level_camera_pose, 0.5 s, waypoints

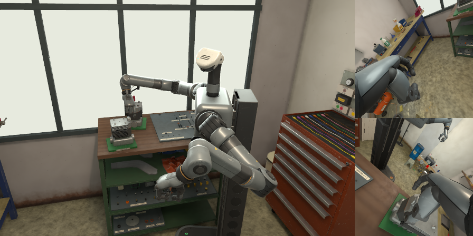R -294 751 1628, -3 100 0, 34 1 -94, 42, tips 17 5 122, 27 83 118, 6 44 75, -13 40 67. L -19 672 739, 0 100 0, 97 0 -25, 10, tips 18 -28 107, 26 -65 109, 6 -44 75, -13 -40 67. Camera 957, 1 43 90, 100 -2 0
R427688657497600500534501406042t500500500i500500500m500500500r500500500 L495668435500600500597500475010t500500500i500500500m500500500r500500500

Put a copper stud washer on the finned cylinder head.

R457698674498600500535501406015t500521486i499484491m500501501
